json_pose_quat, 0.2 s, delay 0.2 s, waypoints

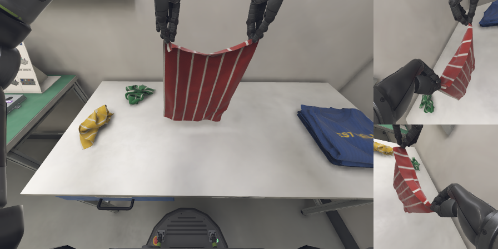R 537 -195 1226, 0 0 -100, 82 58 0, 0, tips 17 44 124, 19 56 125, 5 51 126, -12 47 122, -28 49 109. L 536 49 1226, 0 -1 -100, -82 57 -1, 0, tips 14 -37 125, 21 -50 126, 4 -48 126, -13 -47 122, -28 -49 109. Base. Head 0 47. Camera 99 1 1360, 64 0 -77, 0 -100 0
{"right": {"position": [0.537, -0.195, 1.226], "rotation": [0.000, 0.460, 0.888, -0.002], "gripper": 0.000, "thumb": [0.017, 0.044, 0.124], "index": [0.019, 0.056, 0.125], "middle": [0.005, 0.051, 0.126], "ring": [-0.012, 0.047, 0.122], "little": [-0.028, 0.049, 0.109]}, "left": {"position": [0.536, 0.049, 1.226], "rotation": [0.000, 0.463, -0.886, 0.004], "gripper": 0.000, "thumb": [0.014, -0.037, 0.125], "index": [0.021, -0.050, 0.126], "middle": [0.004, -0.048, 0.126], "ring": [-0.013, -0.047, 0.122], "little": [-0.028, -0.049, 0.109]}, "base": [0.000, 0.000, 0.000], "head": [0.000, 0.821]}

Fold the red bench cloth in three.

{"right": {"position": [0.537, -0.198, 1.226], "rotation": [0.003, 0.459, 0.889, 0.000], "thumb": [0.020, 0.079, 0.105], "index": [0.020, 0.036, 0.116], "middle": [0.005, 0.040, 0.120], "little": [-0.028, 0.050, 0.109]}, "left": {"position": [0.536, 0.047, 1.227], "rotation": [0.000, 0.464, -0.886, 0.005], "thumb": [0.016, -0.050, 0.122], "index": [0.020, -0.043, 0.123], "middle": [0.004, -0.045, 0.124], "little": [-0.028, -0.050, 0.109]}, "base": [0.004, -0.098, 0.002]}
